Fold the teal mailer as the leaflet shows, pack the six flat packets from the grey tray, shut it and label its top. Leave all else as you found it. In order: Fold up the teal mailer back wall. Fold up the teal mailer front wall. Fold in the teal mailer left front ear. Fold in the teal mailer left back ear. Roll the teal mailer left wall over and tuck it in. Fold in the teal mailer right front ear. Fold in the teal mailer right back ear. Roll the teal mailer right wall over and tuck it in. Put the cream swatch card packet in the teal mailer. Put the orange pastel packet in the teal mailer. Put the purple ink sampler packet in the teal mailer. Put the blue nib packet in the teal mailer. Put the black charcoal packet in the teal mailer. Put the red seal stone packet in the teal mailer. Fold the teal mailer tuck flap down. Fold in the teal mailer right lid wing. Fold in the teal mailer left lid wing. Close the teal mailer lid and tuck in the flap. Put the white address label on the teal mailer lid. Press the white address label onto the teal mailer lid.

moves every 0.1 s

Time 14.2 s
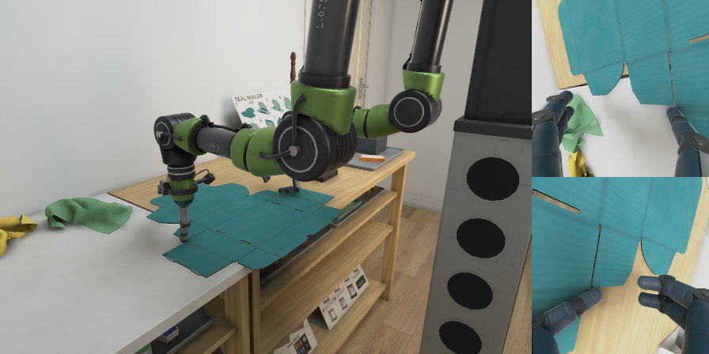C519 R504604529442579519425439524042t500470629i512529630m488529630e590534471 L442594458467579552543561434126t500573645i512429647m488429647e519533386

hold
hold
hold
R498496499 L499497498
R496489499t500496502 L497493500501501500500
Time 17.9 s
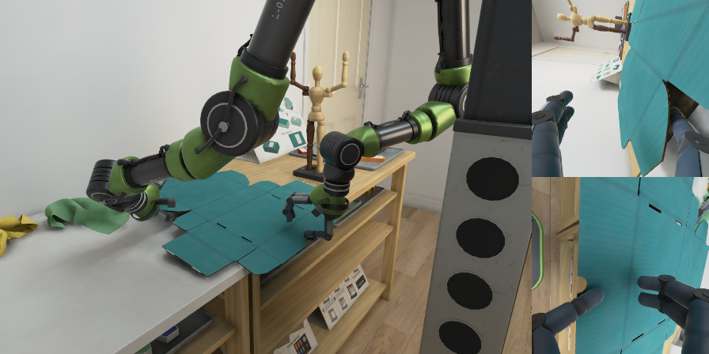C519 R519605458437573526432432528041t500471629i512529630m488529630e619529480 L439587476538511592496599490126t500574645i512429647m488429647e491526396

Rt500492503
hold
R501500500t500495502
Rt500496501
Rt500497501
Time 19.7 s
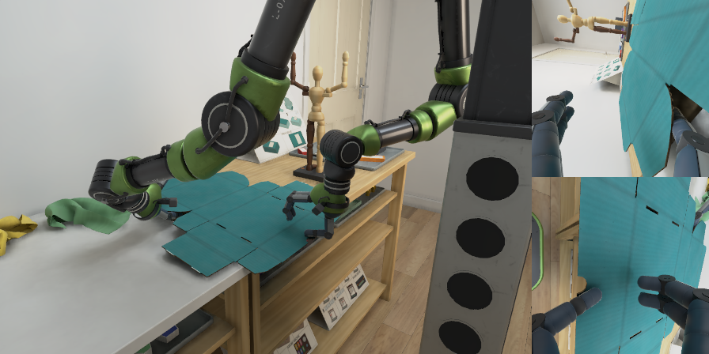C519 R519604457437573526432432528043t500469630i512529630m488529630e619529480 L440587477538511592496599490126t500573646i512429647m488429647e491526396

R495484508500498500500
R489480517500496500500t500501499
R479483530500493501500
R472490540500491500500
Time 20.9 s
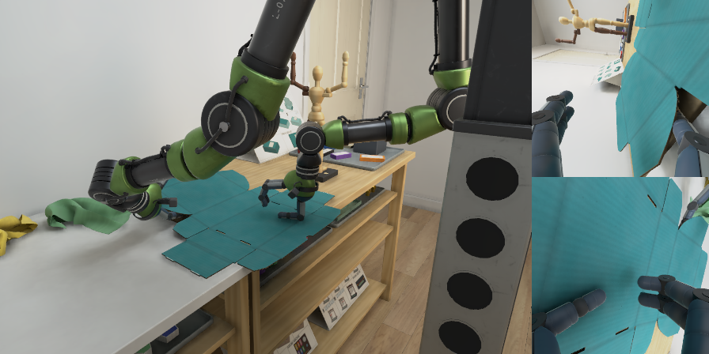C519 R503604479434573515429432516037t500475626i512529630m488529630e611532467 L440586476540509591496600492126t500574645i512429647m488429647e491526396

Rt500493504 L508467490504511498500
Rt500491505 L512464488502510498500t500498502
Rt500490506 L517465486501508499500t500497502
Rt500489506 L520467484501507500500t500495503
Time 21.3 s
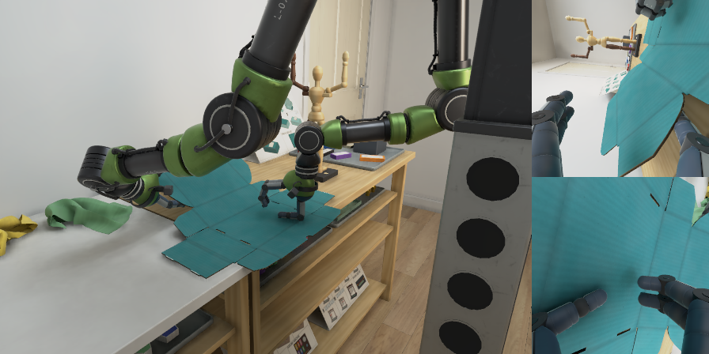C519 R503604479435574515427433517036t500476626i512529630m488529630e610532467 L444574472550505586497600495126t500577644i512429647m488429647e493527395

Rt500487507 L523472481501507499500
Rt500486507 L524475479502508498500t500494503
R500506500t500486507 L526480477504509497500t500493503
Rt500485506 L527484475505510496500
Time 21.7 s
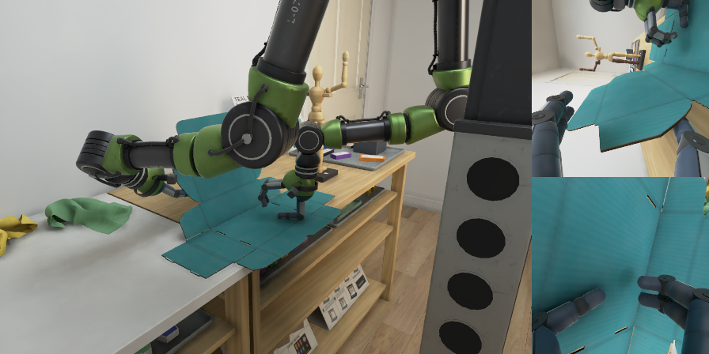C519 R503604479435574515428433516038t500474628i512529630m488529630e610532467 L451567466556504583498600497126t500575645i512429647m488429647e500530391

Rt500485506 L529490476504511496500t500494502
Rt500484506 L529495477503512497500
Rt500483506 L530500481500512500500
Rt500483506 L526503486498509501500
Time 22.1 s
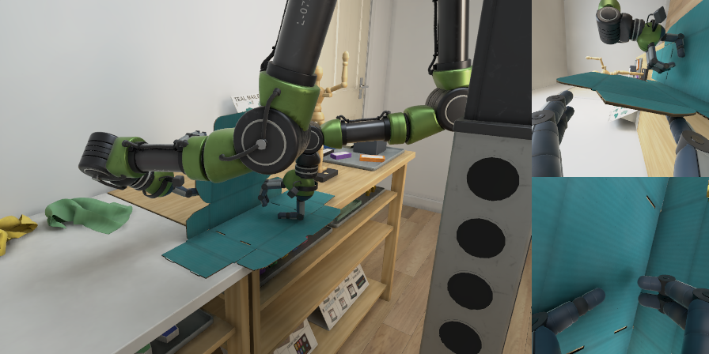C519 R503604479434574515428433516039t500473629i512529630m488529630e610532467 L461563457567499574500600501126t500571646i512429647m488429647e504531389

Rt500482506 L505501499499502500500
L482499512501493498500t500499500
Rt500481505 L464502525501487499500
Rt500481505 L459509532498485501500t500501499
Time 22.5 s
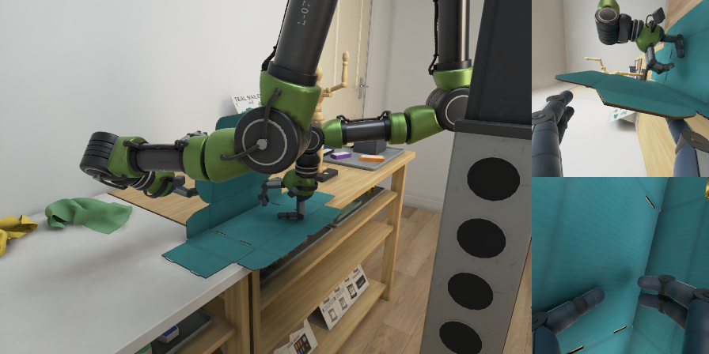C519 R503604479434574515428433516039t500472629i512529630m488529630e610532467 L459564459565499576500600501123t500569647i512429647m488429647e503531389

Rt500480505 L460519535496486503500t500503499
L463528534495487503500t500503499
Rt500480505 L467536529496488502500t500503499
Rt500480505 L472538523497490501500t500503499
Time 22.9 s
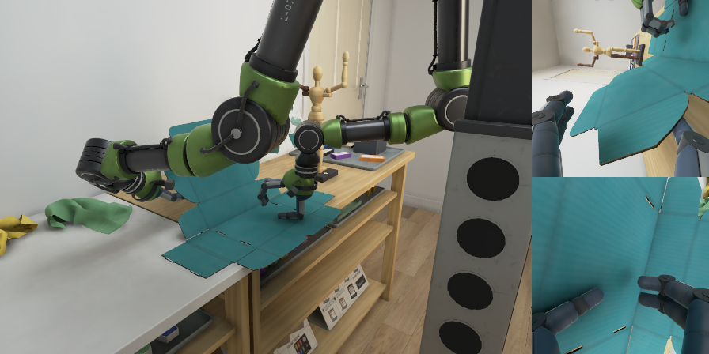C519 R502603480434574515428433516040t500471629i512529630m488529630e610532467 L446572471553504585498600497126t500572646i512429647m488429647e494527394

L482528515498493501500
Rt500479505 L491515507t500501500
hold
hold
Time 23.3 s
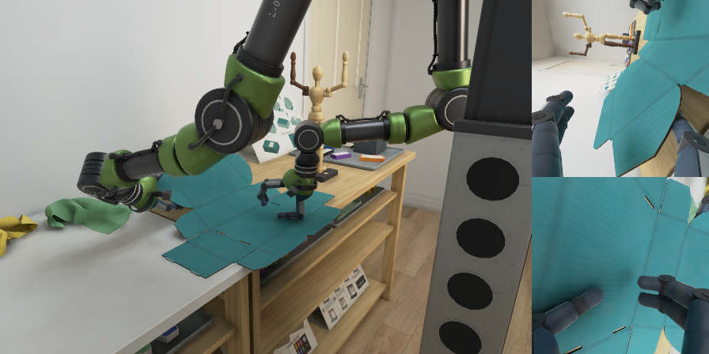C519 R502603480434574515428433516041t500471629i512529630m488529630e610532467 L441579474548505588497600496126t500574645i512429647m488429647e489525397

Rt500479505 L500500500500499500500
hold
hold
R502502500t500468509i500508507m500508507
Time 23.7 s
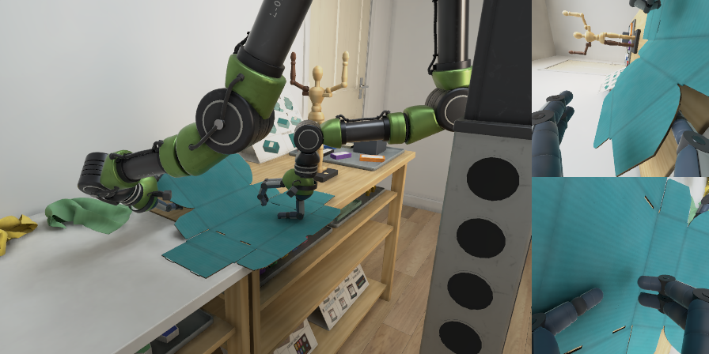C519 R502603480434574515428433516041t500471629i512529630m488529630e610532467 L441579474547505588497600496126t500573646i512429647m488429647e489525396

R504494502t500463515i500516516m500516516
R510487509t500467514
R517485517500502501500t500473509
R524488526496506501500t500474502i500503502m500503502
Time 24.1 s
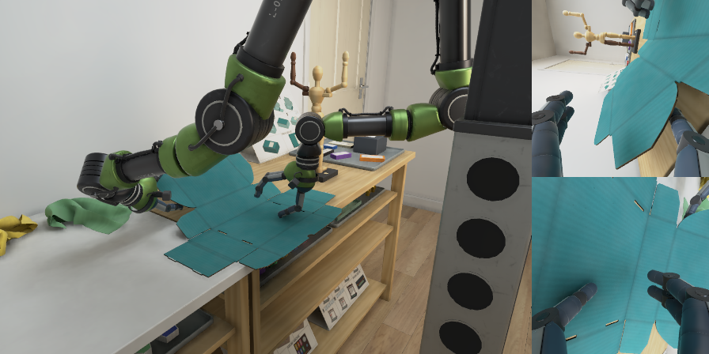C519 R503598481434574514428433516068t500460644i512544645m488544645e613532466 L441579474547505588498600496126t500573646i512429647m488429647e489525396

R527491530491510501500t500478500
R526495528488514501500
R523499524486515500500t500489498
R520502521485516500500t500494498
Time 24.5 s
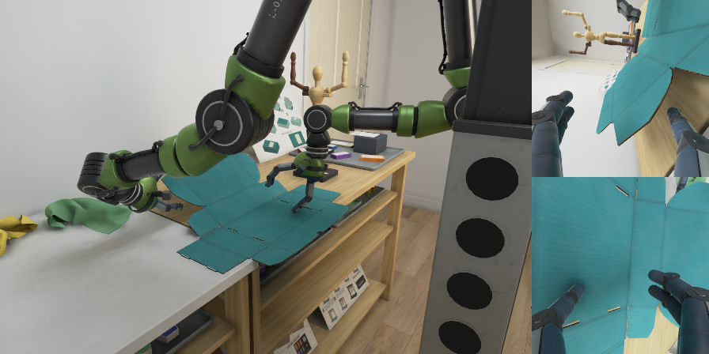C519 R512595491436575514432436535087t500442647i512546646m488546646e616530461 L441579474547505588497600496126t500573646i512429647m488429647e489525396

R517503520484516500500t500498498
R516503519484517500500t500501499
R516503519484517500500t500504500
R516502519484517500500t500508500
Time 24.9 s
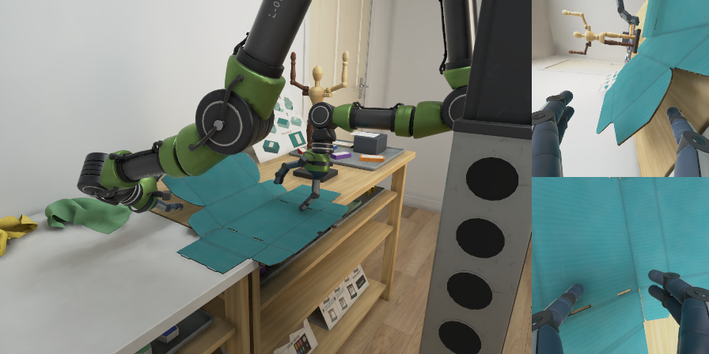C519 R517596498439578511441445559087t500442645i512546646m488546646e613531456 L441579474547505588498600496126t500573646i512429647m488429647e489525396

R516502519484516500500t500510500
R516501519484516500500t500508500
R516502519484516499500t500505500
R516502519483516499500
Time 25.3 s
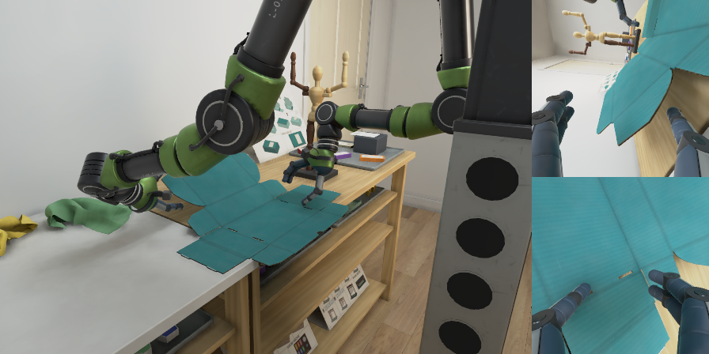C519 R523597504441580507454458578077t500451645i512546646m488546646e608531454 L441579474547505588498600496126t500573646i512429647m488429647e489525396

R515502519484516500500
R516502519484516500500
R516502519484516500500 L501499500
R516502519484516499500
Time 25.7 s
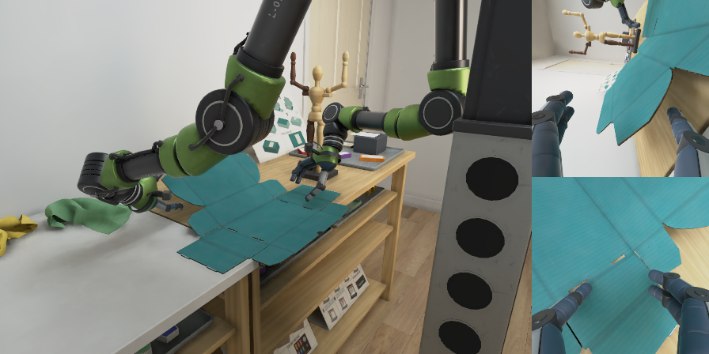C519 R527597510442581503467473591077t500452645i512546646m488546646e602532455 L441579474547505588498600496126t500573646i512429647m488429647e489525396

R516504519484516499500
R513511516486514499500
R510518512490511500500 L502498499
R506522507494506500500 L508487495500503500500
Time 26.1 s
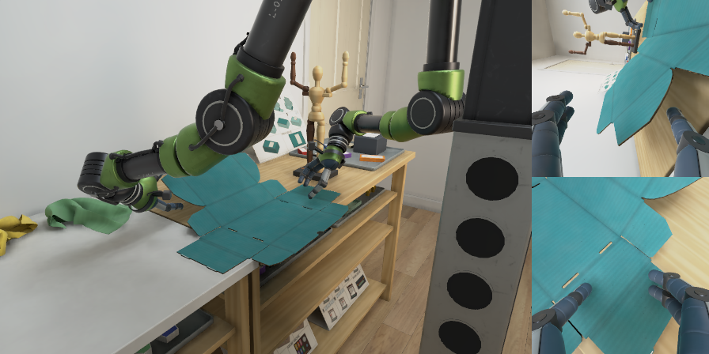C519 R532600516442582499484490598077t500452645i512546646m488546646e598533459 L441579474547505588498600496126t500573646i512429647m488429647e489525396

R504520503 L515476491500506500500
R502513500 L522468485501508500500
Rm500501501 L525468482502508499500
R502509499t500501501 L527472478503508498500
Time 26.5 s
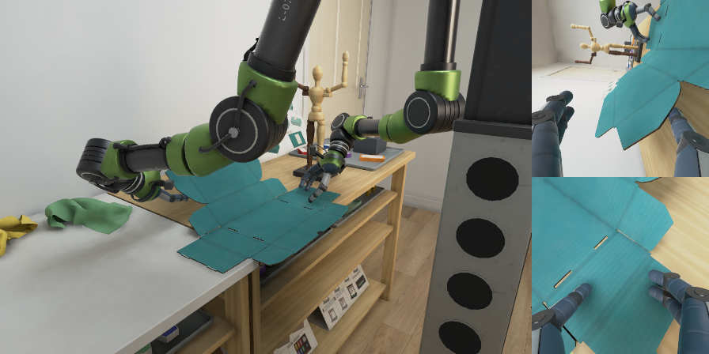C519 R532604517442581498488493599077t500452645i512546646m488546645e597533460 L447570470553505585497600496126t500574646i512429647m488429647e495528393

Rt500501501 L528476477504509497500
Rm500500502 L528483476504510496500t500499500
L528488476504512496500
Rt500502501m500501502 L529495478502513498500
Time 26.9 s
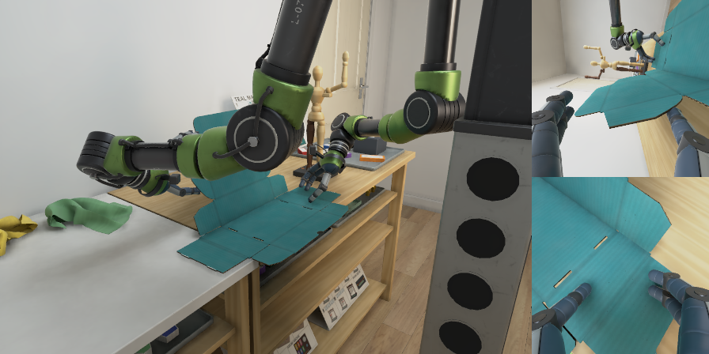C519 R532604517442581498488493599077t500452645i512546646m488545646e597533460 L456564462562499578501600501126t500573645i512429647m488429647e501530390

L529500483500513500500
L528507491497514503500
Rt500502501 L527513499496515505500
L526517507495516506500
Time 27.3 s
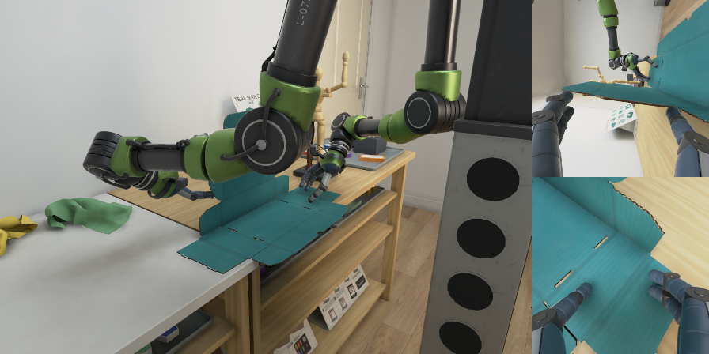C519 R532604517442581498488493599076t500453645i512546646m488546647e597533460 L466565457574502568498600499126t500572646i512429647m488429647e504531390

L526519511494515507500
L525520516493514509500
L525520518493513510500t500501500
Rm500501501 L524519520493511510500
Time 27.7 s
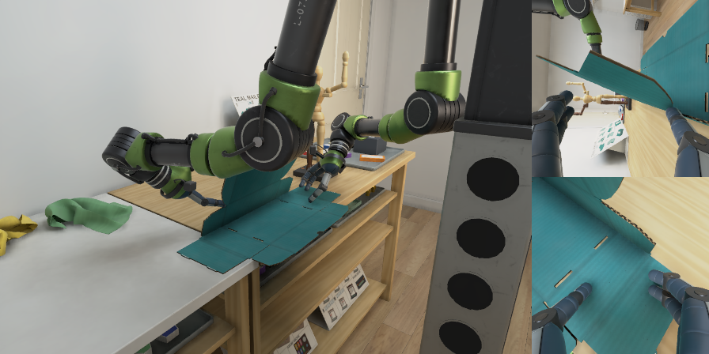C519 R532604517442581498488493599076t500453646i512546646m488546647e597533460 L473571460582512555489599494126t500572646i512429647m488429647e505531393

L524520521494510508500
L523523520496508506500t500506498
L523524517498505504500
L521523510497501505500
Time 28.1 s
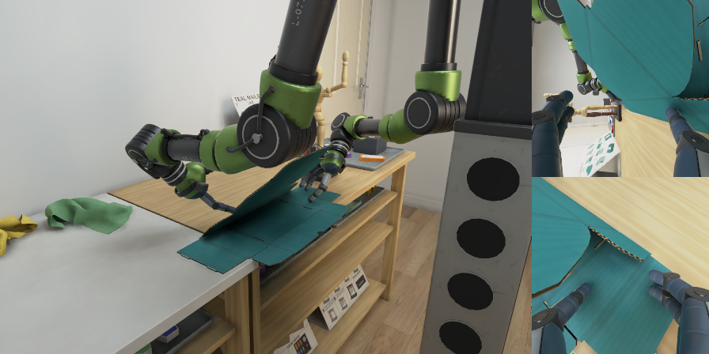C519 R533604517442581498488493599076t500453646i512546646m488546647e597533460 L481579466587524543478597489126t500572646i512429647m488429647e506530396

L519522505497498506500
L517518501497497504500t500507497
Lt500512496
Lt500516494
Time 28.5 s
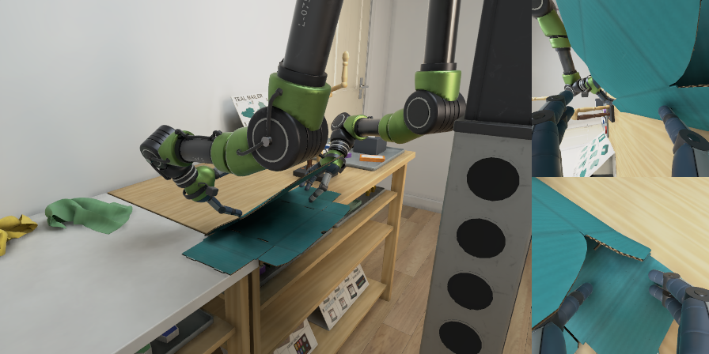C519 R533604517442581498487493599076t500453646i512546646m488547647e597533461 L484584468583533545470594487117t500563649i512429647m488429647e510532394

Lt500518494
Lt500519493
Rt500501500 Lt500521492
Lt500523490
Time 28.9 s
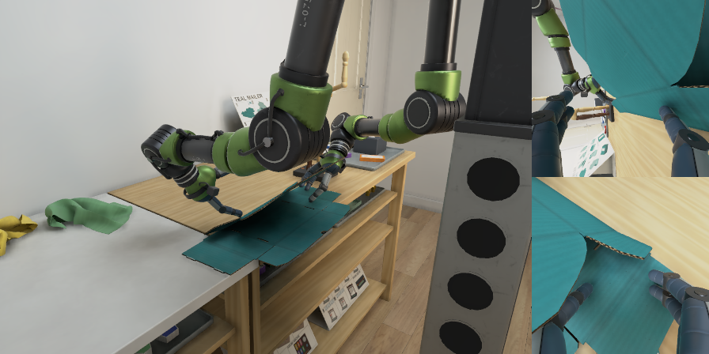C519 R533604517442581498487493599076t500453646i512546646m488547647e597533461 L485584468583533545470594487118t500564649i512429647m488429647e510532394

Lt500524489
Rm500499501 Lt500525489
Rt500500501 L505507499t500526488
Lt500527487
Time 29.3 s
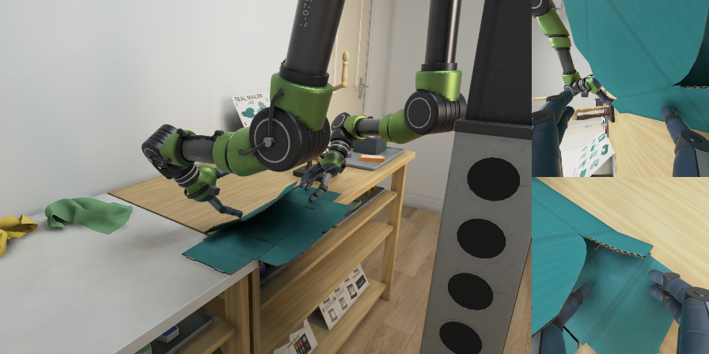C519 R533604517442581498487493599076t500454645i512546646m488547647e597533461 L485583468583533545470595487120t500566648i512429647m488429647e510532394

Lt500528487
Lt500529486
Rm500499500 Lt500529485
Lt500529484
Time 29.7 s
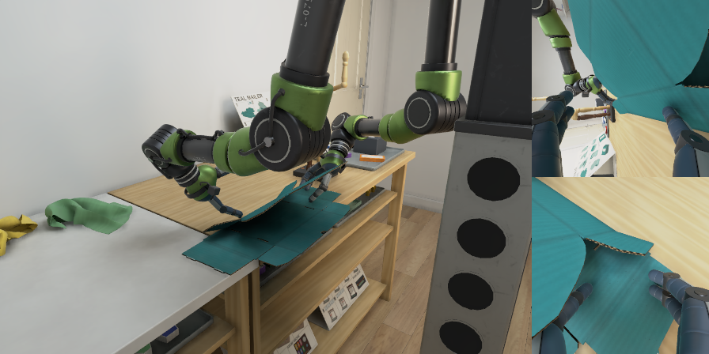C519 R533604517441581498487493599076t500453646i512546646m488547647e597533461 L485583468583532545470595487123t500568647i512429647m488429647e510532394

Lt500530484
Lt500530484
Rm500498501 Lt500530484
Lt500529483
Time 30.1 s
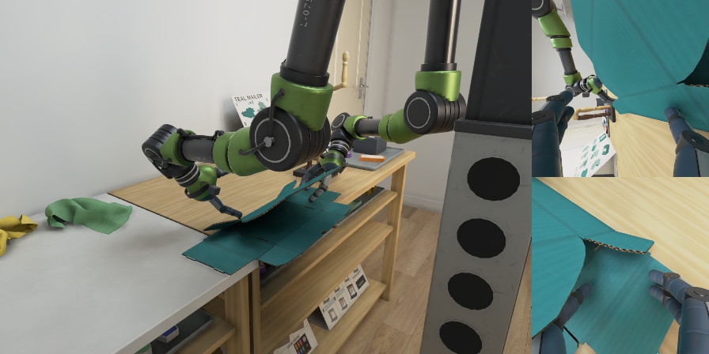C519 R533604517441581497487494599076t500453646i512546646m488547646e596533461 L485583468584532545470595488126t500571647i512429647m488429647e510532394

Lt500529483
Lt500529482
Rt500499500
Rt500499500
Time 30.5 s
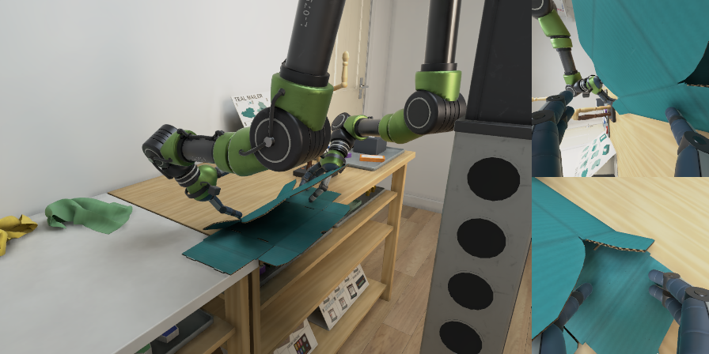C519 R533604517441581498487493599076t500453646i512546646m488546646e596533461 L486583468584532545470595488126t500572645i512429647m488429647e510532394

Rt500500501m500498501 Lt500529483
Rt500500501
hold
hold
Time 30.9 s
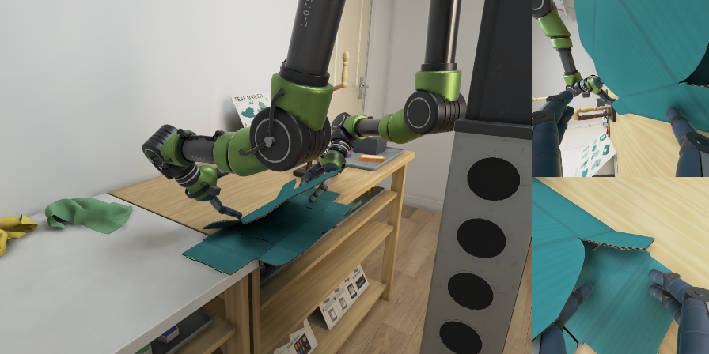C519 R533604517441581498487493599076t500453646i512546646m488546647e596533461 L486583468584532545471595488126t500572645i512429647m488429647e510532394

hold
Lt500528485
hold
Rt500501500 Lt500527485
